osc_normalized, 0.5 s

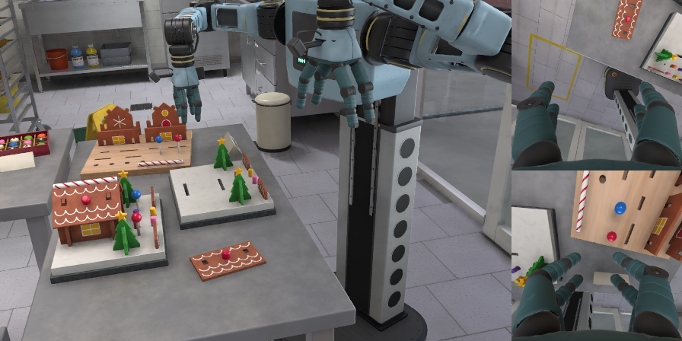R 344 -270 140, 0 1 -100, -25 -97 -1, 42, tips 18 -29 131, 19 29 131, -19 29 131, -19 -29 131. L 358 327 301, 0 0 -100, 0 -100 0, 112, tips 19 66 131, 19 -66 131, -19 -66 131, -19 66 131. Base. Camera 916 945 563, -49 -77 -41, -83 56 -4

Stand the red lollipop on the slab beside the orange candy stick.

[0.014, -0.103, -0.192, -0.008, -0.001, 0.023, 0.24, 0.000, 0.000, 0.000, 0.000, 0.000, 0.000, 0.000, 0.000, 0.000, 0.000, 0.000, 0.000, 0.000, -0.002, 0.001, 0.000, 0.000, 0.000, -1.00, 0.000, 0.000, 0.000, 0.000, 0.000, 0.000, 0.000, 0.000, 0.000, 0.000, 0.000, 0.000, 0.000, 0.000, 0.000]
